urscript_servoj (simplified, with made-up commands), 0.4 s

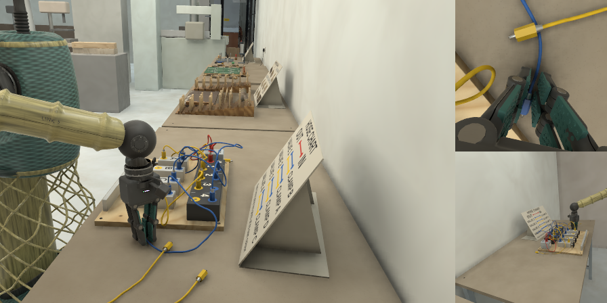R joints 114 55 55 103 -83 -71 73, 749 -352 21, 5 -3 -100, -49 -87 0, 13. Torso joints 582. Base. Camera 1201 -1001 501, -33 88 -33, 93 36 3
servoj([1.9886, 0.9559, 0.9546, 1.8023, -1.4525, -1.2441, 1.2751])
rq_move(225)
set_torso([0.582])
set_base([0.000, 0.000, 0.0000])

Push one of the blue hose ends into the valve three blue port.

servoj([2.0769, 0.9606, 0.9921, 1.8130, -1.4171, -1.3329, 1.2301])
rq_move(239)
set_torso([0.583])
set_base([0.000, 0.000, 0.0003])
